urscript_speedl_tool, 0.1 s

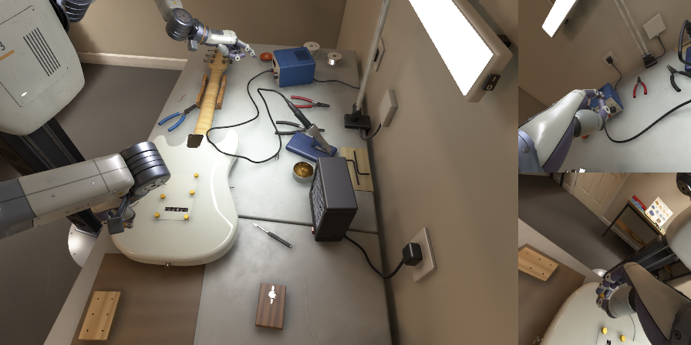R -304 590 312, 0 100 -1, -99 0 12, 2, tips 15 37 124, 25 54 125, 6 55 125, -10 43 56, -22 42 51. L -79 579 938, 36 93 9, -90 37 -22, 0, tips 33 -78 94, 29 -110 121, 5 -40 64, -10 -37 59, -22 -37 54. Base. Camera 716, 0 79 61, 100 0 0

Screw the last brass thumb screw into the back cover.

speedl(in_tool([-0.225, -0.068, 0.002, 0.00, 0.01, -0.58]), a=5) # right
rq_move(255) # right
set_thumb([0.000, 0.000, 0.000]) # right
set_index([0.000, 0.000, 0.000]) # right
set_middle([0.000, 0.000, 0.000]) # right
set_ring([0.000, 0.000, 0.000]) # right
set_little([0.000, 0.000, 0.000]) # right
speedl(in_tool([0.000, 0.000, 0.000, 0.00, 0.00, 0.00]), a=5) # left
rq_move(255) # left
set_thumb([0.000, 0.000, 0.000]) # left
set_index([0.000, 0.000, 0.000]) # left
set_middle([0.000, 0.000, 0.000]) # left
set_ring([0.000, 0.000, 0.000]) # left
set_little([0.000, 0.000, 0.000]) # left
set_base([0.000, 0.000, 0.00])
